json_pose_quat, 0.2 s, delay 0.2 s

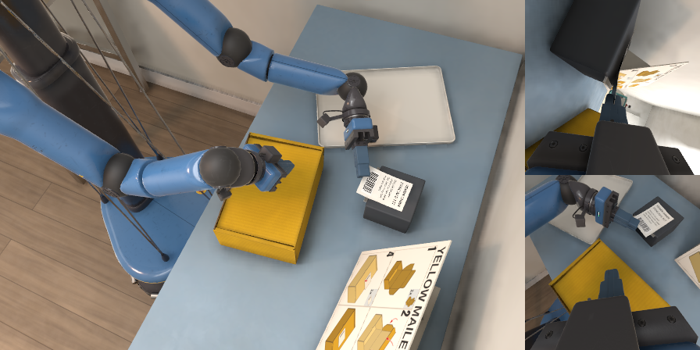R 602 61 207, 19 61 -77, 95 -30 -1, 0. L 727 198 93, 59 -77 -23, 25 -10 96, 0. Base. Camera 922 -339 1123, -34 34 -88, 82 56 -10
{"right": {"position": [0.602, 0.061, 0.207], "rotation": [0.204, -0.759, -0.554, -0.274], "gripper": 0.000}, "left": {"position": [0.727, 0.198, 0.093], "rotation": [0.599, 0.724, 0.304, 0.156], "gripper": 0.000}, "base": [0.000, 0.000, 0.000]}

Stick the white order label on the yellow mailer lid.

{"right": {"rotation": [0.204, -0.759, -0.553, -0.275]}, "left": {"position": [0.726, 0.199, 0.094]}}
